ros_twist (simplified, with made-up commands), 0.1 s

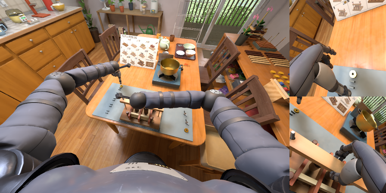R 455 53 169, 1 2 -100, 99 -17 1, 30, tips 16 23 124, 24 68 125, 6 68 125, -10 43 56, -22 42 51. L 732 279 117, 0 0 -100, -91 -42 0, 71, tips 15 12 123, 16 -105 124, 6 -43 74, -10 -40 66, -22 -39 59. Base. Camera 123 6 701, 59 5 -81, 8 -100 0

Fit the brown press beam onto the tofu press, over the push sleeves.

right_twist: {linear: {x: 0.000, y: 0.000, z: 0.000}, angular: {x: 0.00, y: 0.00, z: 0.00}}
right_gripper: {position: 0.017}
right_thumb: {thumb_x: 0.000, thumb_y: -0.130, thumb_z: 0.030}
right_index: {index_x: 0.010, index_y: 0.060, index_z: 0.020}
right_middle: {middle_x: 0.000, middle_y: 0.040, middle_z: 0.020}
right_ring: {ring_x: 0.000, ring_y: 0.000, ring_z: 0.000}
right_little: {little_x: 0.000, little_y: 0.000, little_z: 0.000}
left_twist: {linear: {x: 0.001, y: 0.006, z: -0.080}, angular: {x: -0.25, y: -0.11, z: 0.44}}
left_gripper: {position: 0.048}
left_thumb: {thumb_x: 0.000, thumb_y: -0.030, thumb_z: -0.020}
left_index: {index_x: 0.000, index_y: 0.030, index_z: -0.050}
left_middle: {middle_x: 0.000, middle_y: 0.000, middle_z: 0.000}
left_ring: {ring_x: 0.000, ring_y: 0.000, ring_z: 0.000}
left_little: {little_x: 0.000, little_y: 0.000, little_z: 0.000}
cmd_vel: {linear: {x: 0.000, y: 0.000}, angular: {z: 0.00}}
